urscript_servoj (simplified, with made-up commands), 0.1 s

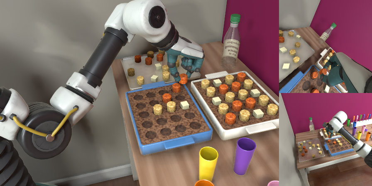R joints 29 20 99 5 -87 23, 561 -378 85, 1 0 -100, 91 -41 1, 8, tips 15 30 124, 16 62 126, 7 44 64, -10 41 57, -22 41 52. Torso joints 259. Base. Camera 71 -700 487, 55 56 -61, 67 -74 -8
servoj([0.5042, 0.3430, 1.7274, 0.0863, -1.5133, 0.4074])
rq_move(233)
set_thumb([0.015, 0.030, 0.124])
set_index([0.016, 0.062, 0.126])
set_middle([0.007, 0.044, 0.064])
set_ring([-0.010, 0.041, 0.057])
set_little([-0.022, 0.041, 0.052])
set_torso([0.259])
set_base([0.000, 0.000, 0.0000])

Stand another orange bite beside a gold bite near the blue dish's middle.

servoj([0.3727, 0.4547, 1.8733, 0.1315, -1.5620, 0.5514])
rq_move(255)
set_thumb([0.016, 0.040, 0.122])
set_index([0.018, 0.051, 0.122])
set_middle([0.007, 0.045, 0.063])
set_ring([-0.011, 0.042, 0.056])
set_little([-0.021, 0.042, 0.052])
set_base([0.000, 0.000, 0.0003])
